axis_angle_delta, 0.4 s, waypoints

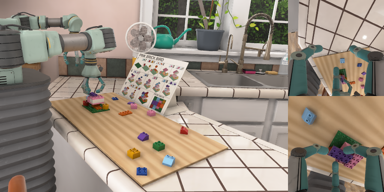R 499 96 78, 0 -2 -100, -9 -100 2, 43, tips 0 -29 132, 26 13 132, -27 14 132. L 549 370 194, 0 0 -100, 98 22 0, 80, tips 0 48 146, 42 -23 146, -42 -24 146. Base. Camera -137 -999 442, 65 70 -28, 74 -67 5

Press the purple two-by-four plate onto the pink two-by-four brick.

right position: -0.1 0.0 1.7; gripper: 4.4; thumb: 0.0 -0.1 0.0; index: 0.0 0.1 0.0; middle: 0.1 0.1 0.0
left gripper: 8.0; thumb: 0.0 0.0 0.0; index: 0.0 0.0 0.0; middle: 0.0 0.0 0.0
base: 0.0 0.0 0.0
